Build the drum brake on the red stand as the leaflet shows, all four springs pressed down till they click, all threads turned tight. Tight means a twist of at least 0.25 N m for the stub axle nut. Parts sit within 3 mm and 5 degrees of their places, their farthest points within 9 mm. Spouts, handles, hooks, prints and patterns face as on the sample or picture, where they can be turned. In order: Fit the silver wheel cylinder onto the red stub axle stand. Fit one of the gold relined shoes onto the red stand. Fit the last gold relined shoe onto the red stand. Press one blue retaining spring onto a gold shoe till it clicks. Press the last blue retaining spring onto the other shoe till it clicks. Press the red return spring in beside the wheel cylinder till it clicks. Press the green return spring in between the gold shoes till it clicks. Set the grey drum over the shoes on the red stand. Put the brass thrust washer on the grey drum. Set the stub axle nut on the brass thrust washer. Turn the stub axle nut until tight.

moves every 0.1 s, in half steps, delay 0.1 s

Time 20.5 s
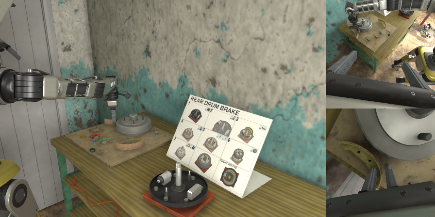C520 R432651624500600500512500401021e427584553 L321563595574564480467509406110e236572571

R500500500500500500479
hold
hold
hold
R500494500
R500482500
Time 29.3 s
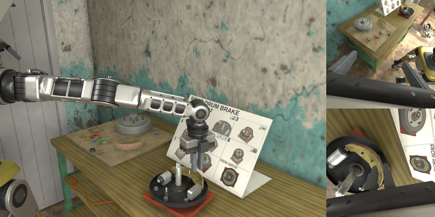C520 R527635476501600504591498541014e456561460 L322563595574564480467509406110e236572571

R456480554511534494500
R453490557513534495500
R453494557513534495500e472484461
R453498557513536497500
R453500557513536497500
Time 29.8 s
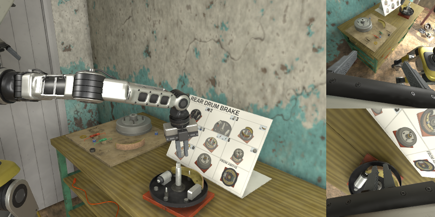C520 R515630490510599513599489509014e448555448 L321563595574564480467509406110e236572571

R453500555511534496500
R455502556511534494500
R455502556511536494500
R453504555513536497535
R454504553513536497500e498488502
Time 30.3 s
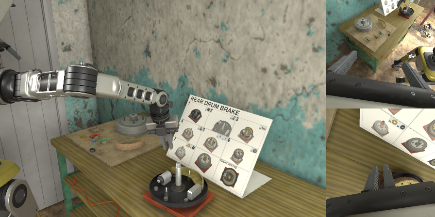C520 R502630505520596519596485475015e445548447 L321563595574564480467509406110e236572571

R456504554511536494500e503494505
R456506554511534494500
R456506554511534494500
R456506552513536495500
R456508552513536497500
